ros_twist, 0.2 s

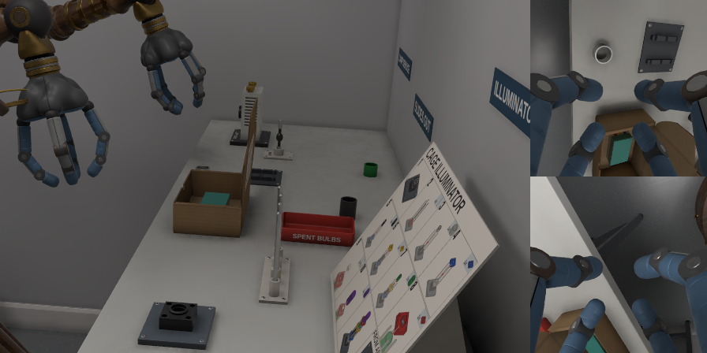R 401 -225 150, 28 -14 -95, -23 95 -20, 51, tips 0 -36 179, 35 0 179, 0 35 179, -35 0 178. L 544 229 189, 40 -1 -92, 59 77 25, 52, tips 0 36 179, 36 0 179, 0 -36 179, -35 0 179. Base. Camera 774 -1403 565, -2 95 -32, 100 4 5

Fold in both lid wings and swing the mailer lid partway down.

right_twist: {linear: {x: 0.031, y: 0.012, z: 0.024}, angular: {x: 0.08, y: -0.05, z: 0.00}}
right_gripper: {position: 0.052}
right_thumb: {thumb_x: 0.000, thumb_y: 0.000, thumb_z: 0.000}
right_index: {index_x: 0.000, index_y: 0.000, index_z: 0.000}
right_middle: {middle_x: 0.000, middle_y: 0.000, middle_z: 0.000}
right_ring: {ring_x: 0.000, ring_y: 0.000, ring_z: 0.000}
left_twist: {linear: {x: 0.034, y: 0.004, z: 0.021}, angular: {x: -0.05, y: 0.01, z: 0.09}}
left_gripper: {position: 0.052}
left_thumb: {thumb_x: 0.000, thumb_y: 0.000, thumb_z: 0.000}
left_index: {index_x: 0.000, index_y: 0.000, index_z: 0.000}
left_middle: {middle_x: 0.000, middle_y: 0.000, middle_z: 0.000}
left_ring: {ring_x: 0.000, ring_y: 0.000, ring_z: 0.000}
cmd_vel: {linear: {x: -0.002, y: 0.000}, angular: {z: 0.00}}
